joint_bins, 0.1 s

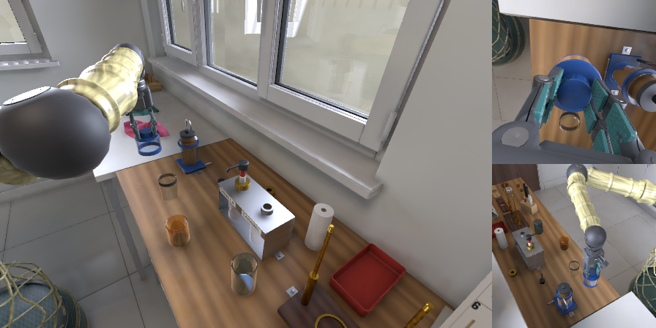R joints 115 55 73 111 104 89 -8, 686 -262 193, 1 -1 -100, 88 -47 1, 41. Torso joints 525. Camera 298 -979 572, 67 48 -56, 61 -79 4

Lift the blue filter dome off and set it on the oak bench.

123 129 125 131 122 121 161 72 127
